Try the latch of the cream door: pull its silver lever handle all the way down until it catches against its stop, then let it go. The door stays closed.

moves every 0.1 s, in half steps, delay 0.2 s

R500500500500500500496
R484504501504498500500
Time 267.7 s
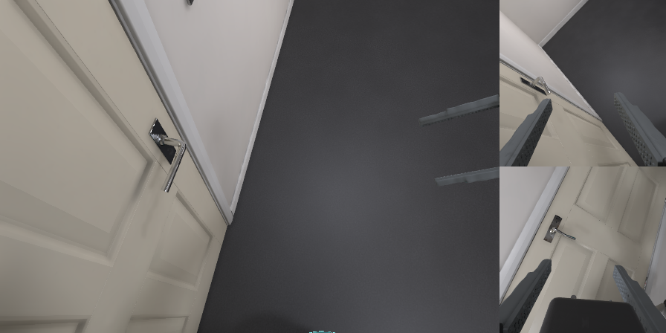C564 R559607304413550502514529405080e630618252 L454600233536560571563541434080e441618150

R457510501513494497495
R430518501521490497500
R412522501526486497495
R403524501529484496500
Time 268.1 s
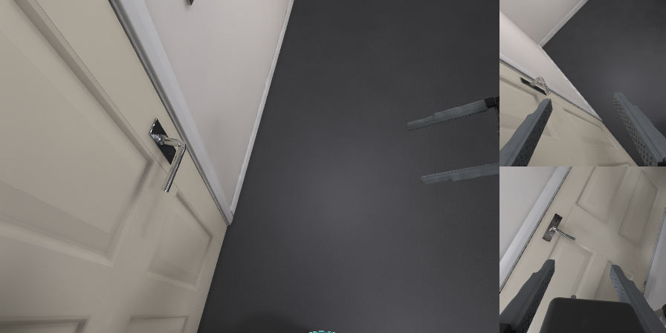C564 R552609304414551503517535408071e629618253 L454600233536560572563541434080e441618150

R400524504531484495496
R397524505533486496500
R396522502532486498495e438520539
R395522504532484498500e428524538
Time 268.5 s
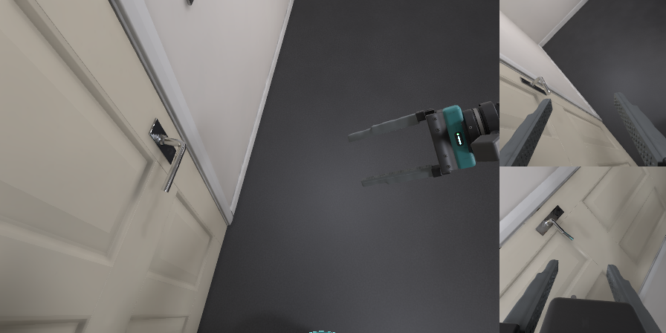C564 R531614305415553504529553420062e624618260 L454600233536560572563541434080e441618150

R397522505531484495496e422520535
R397522505531486495500
R397522505531486495495
R394522506533484496500
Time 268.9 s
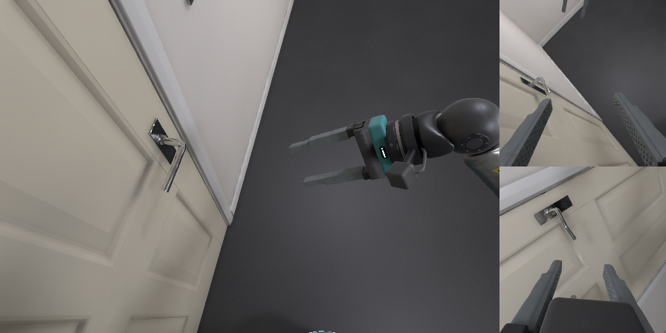C564 R509619305416554507539569439053e609622268 L454600233536560572563541434080e441618150

R394522506532484498496
R396522507530486497500
R398520507531486495500
R401518507529486496500
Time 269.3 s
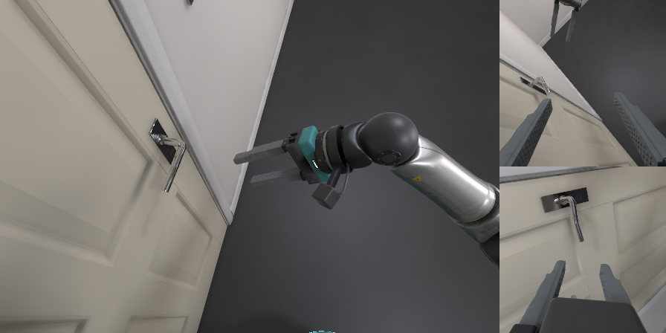C564 R486624306417554510547579462044e591624273 L454600233536560572563541434080e442618150

R408518506527486495500
R425514503524490496500
R441510502519492498500e449498495
R463506502512494499500
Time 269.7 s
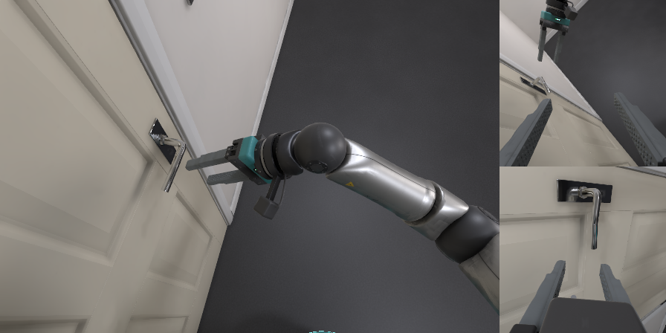C564 R465628308417555513553583484044e573623276 L454600233536560572563541434080e442618150

R486502502
hold
hold
hold
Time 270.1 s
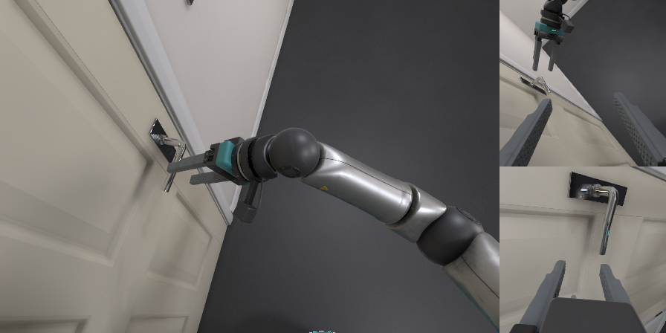C564 R459629308417555514554584492044e566622275 L454600233536560572563541434080e441618150

R500506500e500508500 L500506500e500506500
R500520500e500522500 L500520500e500520500
R500536500e500536500 L500536500e500536500
R500542500e500542500 L500542500e500542500
R500538500e500540500 L500538500e497538501
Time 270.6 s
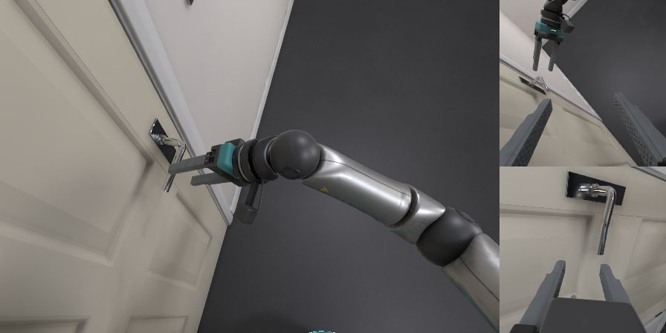C564 R459631308417555514554584492044e566624275 L454602233536560572563541434080e442620150

R500524500e500526500 L500524500e497524501
hold
hold
hold
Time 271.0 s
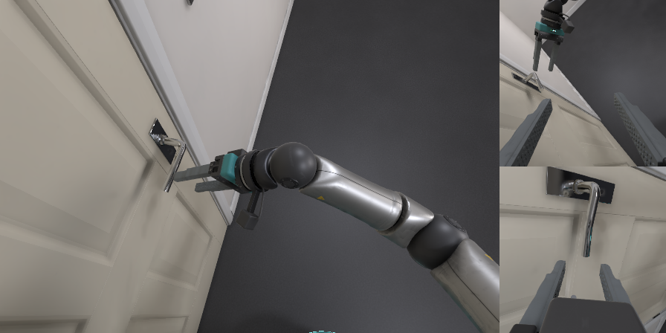C564 R459639308417555514554584492044e566632275 L454610233536560571563541434080e441628150

hold
hold
R482516509
R463532515
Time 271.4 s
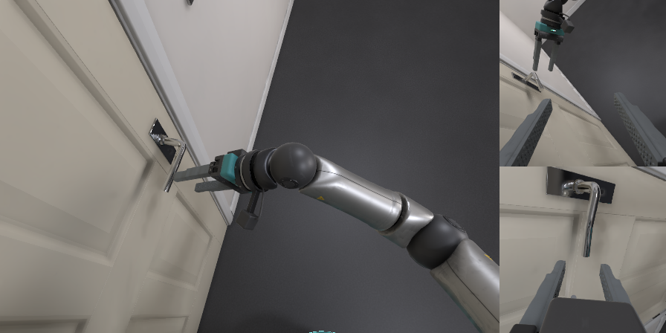C564 R459639308417555514554584492044e566632275 L454610233536560571563541434080e441628150

R449542517
R445544517
R448538514
R454532511500500500460
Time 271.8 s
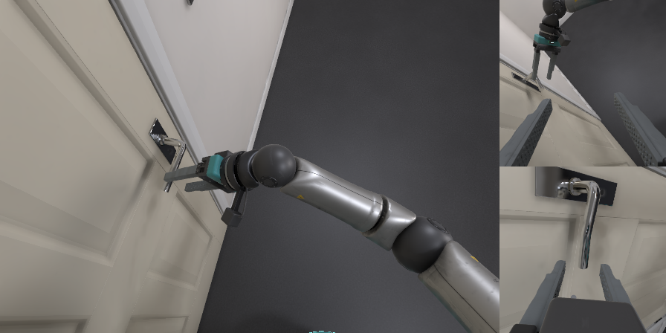C564 R450646311417555514554584492044e560632274 L454610233536560572563541434080e441628150

R465524507500500500460
R478516505500500500461
hold
R497502501
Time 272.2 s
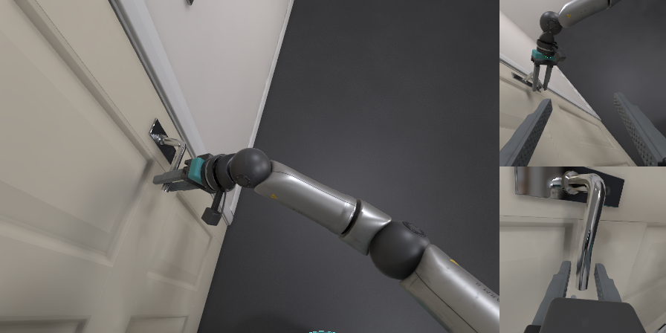C564 R441653313417555513554584492026e550629271 L454610233536560572563541434080e441628150

hold
hold
R497506501507500499500
R496514504515498496500
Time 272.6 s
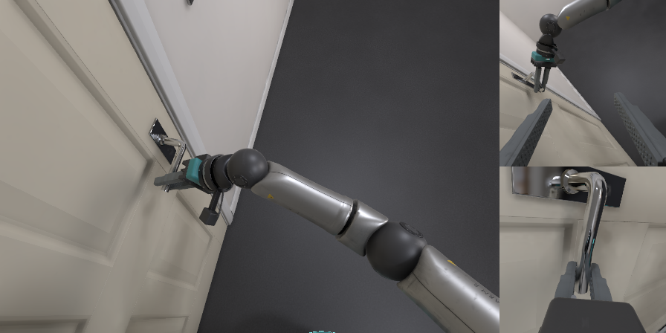C564 R441653313417555513554584492016e548628271 L454610233536560572563541434080e441628150

R496526504523494494500
R496536507529492490500
R499542511533492487500
R500544513533492487500
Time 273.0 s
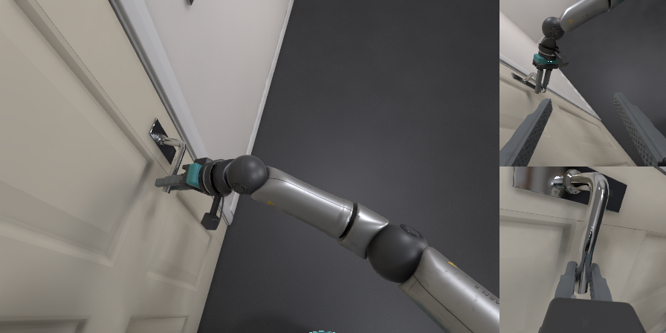C564 R441655314418555519556583503016e548629271 L455610233536560572563541434080e441628150

R503544517531492487500
R504544520532492485500
R506544523529492486500
R507544526525492486500
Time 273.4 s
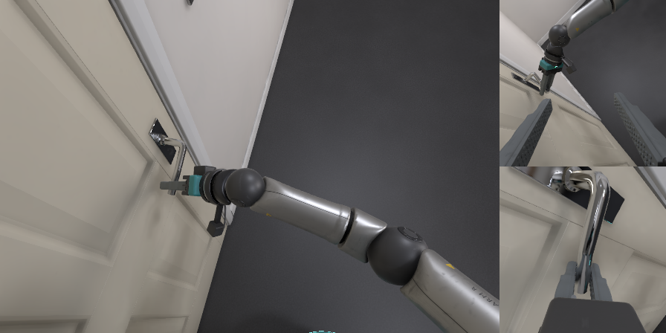C564 R441662316421555528561575524016e549630270 L455610233536560572563541434080e441628150

R507540526522494487500
R509538527518498487500
R509534527512498488500
R508530524509498491500
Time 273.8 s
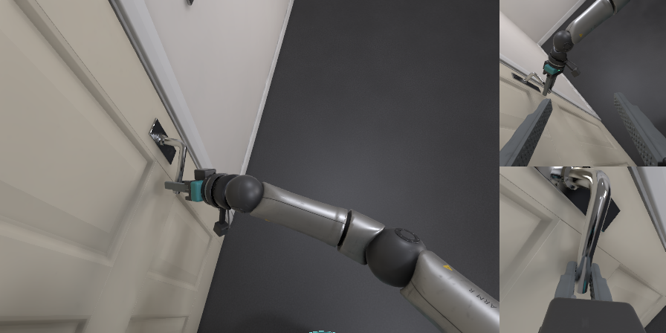C564 R442667319424555534564565540016e548630269 L455610232536560572563541434080e441628150

R508526520
hold
R507522517
hold
hold
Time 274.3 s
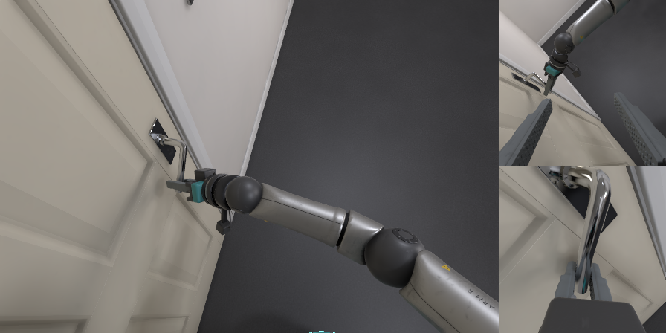C564 R442668321424555536565561545016e547630269 L455610232536560572563541434080e441628150

R508526520504502493500
R510528525504502491500
hold
R511528523
hold
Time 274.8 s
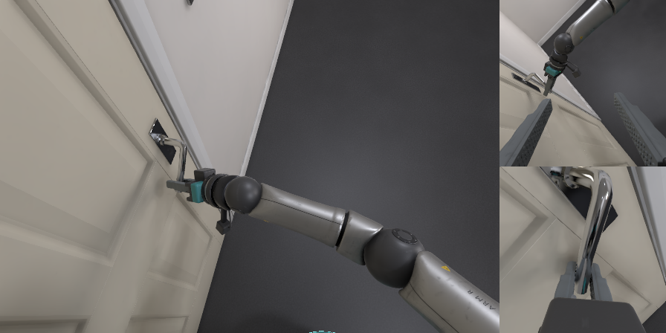C564 R442669321425555536566559546016e547630269 L455610232536560572563541434080e441628150

hold
R508522515497504496500
R504516509491506500500
R502506501483506503500
R499498493478508505500
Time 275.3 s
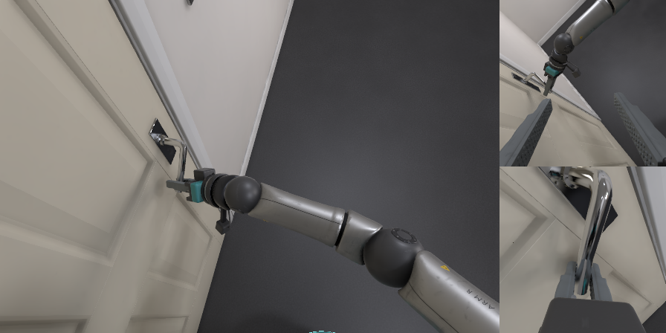C564 R442669321425555536566560545016e547630269 L454610232536560572563541434080e441628150

R497494492477508506500
R496490489479506507500e500506496
R496488489479506507500
R496486489477506506500
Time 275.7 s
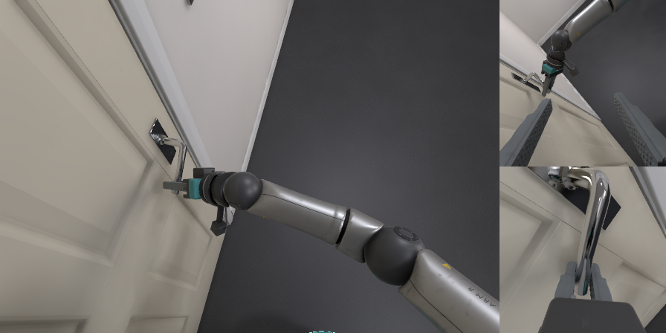C564 R441666318423556531564569534016e547630270 L454610233536560572563541434080e441628150

R496482489477506506500
R496482491477506506500
R496480491474506507500
R496478494474506507500
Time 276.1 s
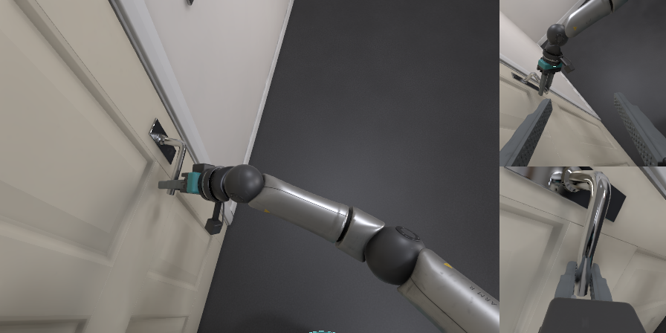C564 R440660316420556524560578518016e548630270 L454610233536560572563541434080e441628150

R496480496478506505500
R497486496483504503500
R496490498488502501500
R496494498493502501528
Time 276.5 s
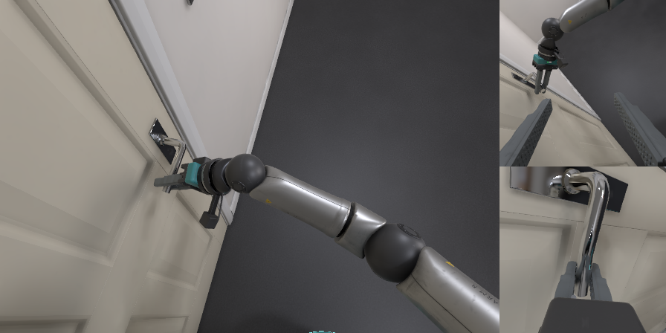C564 R440655314418554517555583499016e547629270 L454610233536560572563541434080e441628150

R498498499496502500500
R500498500
R511492501
R521486497
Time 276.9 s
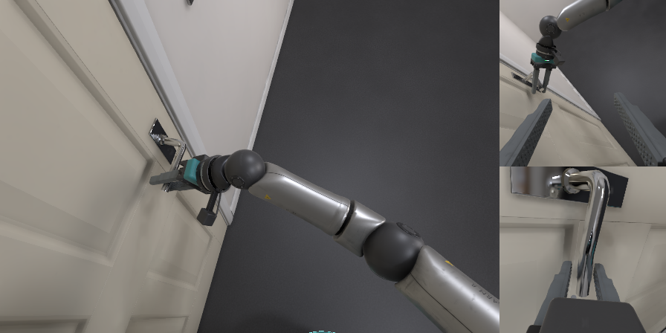C564 R439653314417554514554584492032e547628271 L454610233536560572563541434080e441628150

R537478494
R552468490500500500536
R570454490e564518514
R580448488
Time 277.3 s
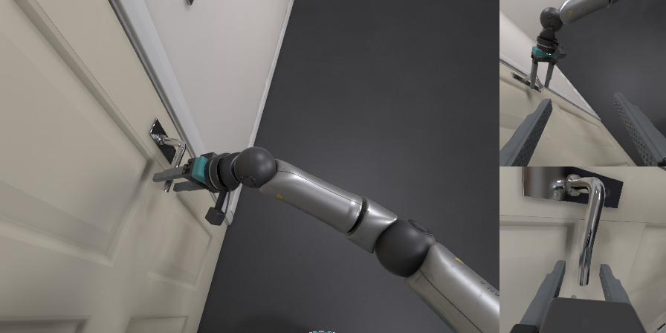C564 R446649313417555514554584492044e552629272 L454610233536560571563541434080e441628150

R580448486
R571452488
R552466490
R532478494
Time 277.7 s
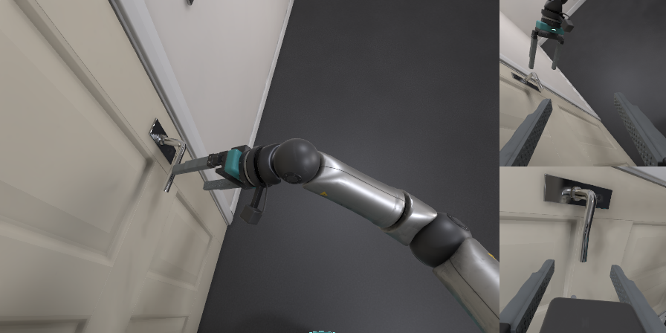C564 R462638310417554514554584492077e567632275 L454610233536560571563541434080e441628150

R514490498
hold
hold
hold
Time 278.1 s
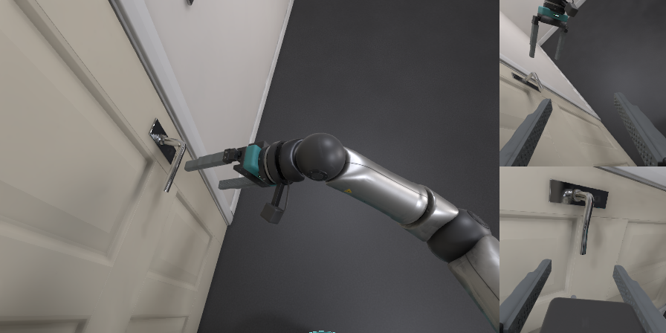C564 R469634309417555514554584492080e574631277 L454610233536560572563541434080e441628150

hold
hold
hold
hold
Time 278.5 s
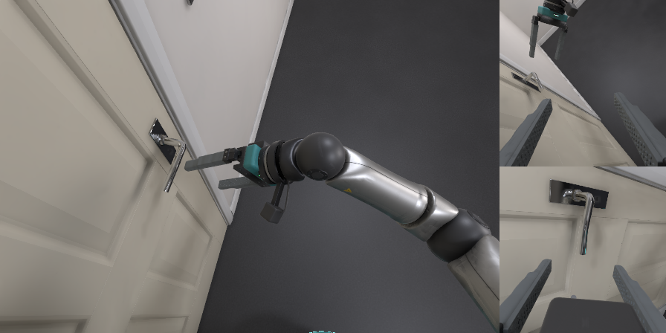C564 R468634309417555514554584492080e574631277 L454610233536560571563541434080e441628150

hold
hold
hold
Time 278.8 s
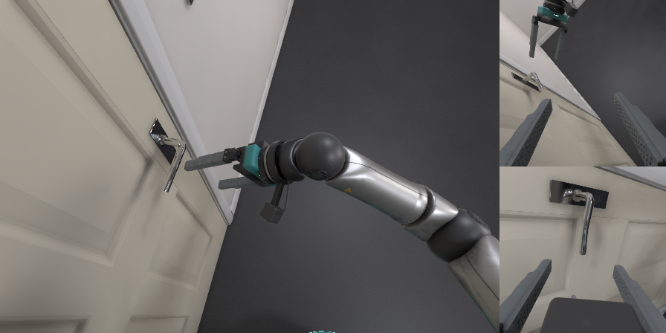C564 R468634309417554514554584492080e574631277 L454610233536560571563541434080e441628150

hold
hold
hold
hold
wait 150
done
